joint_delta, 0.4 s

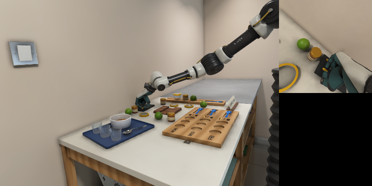R joints 12 52 50 26 -47 47, 350 -756 6, 0 0 -100, 43 -90 0, 3, tips 17 34 106, 18 60 107, 6 43 74, -9 40 66, -22 39 59. Torso joints 392. Base. Camera 937 151 316, -52 -83 -18, -84 54 -7

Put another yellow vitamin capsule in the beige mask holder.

R501500498501499498497t500504501i501493500m500500500r500500500l500500500 B500500500
